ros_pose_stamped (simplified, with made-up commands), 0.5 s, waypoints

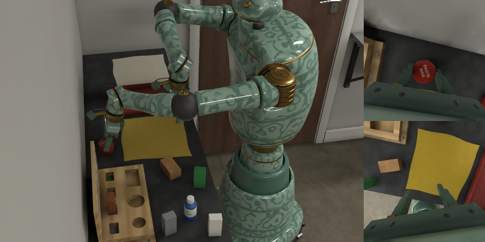R 402 82 980, 14 6 -99, 41 -91 0, 64. L 658 74 874, 30 1 -95, 1 -100 -1, 53. Base. Camera 613 1434 2047, -14 -77 -63, -98 17 0
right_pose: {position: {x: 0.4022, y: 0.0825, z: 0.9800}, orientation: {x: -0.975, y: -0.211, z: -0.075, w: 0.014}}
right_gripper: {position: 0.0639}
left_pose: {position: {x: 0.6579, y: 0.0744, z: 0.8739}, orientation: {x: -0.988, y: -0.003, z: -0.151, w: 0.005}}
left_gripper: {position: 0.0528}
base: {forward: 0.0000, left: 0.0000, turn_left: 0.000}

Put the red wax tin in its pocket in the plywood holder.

right_pose: {position: {x: 0.4021, y: 0.0827, z: 0.9800}, orientation: {x: -0.975, y: -0.211, z: -0.075, w: 0.014}}
left_pose: {position: {x: 0.6487, y: 0.0677, z: 1.0094}, orientation: {x: -0.978, y: 0.146, z: -0.148, w: -0.019}}
left_gripper: {position: 0.0469}
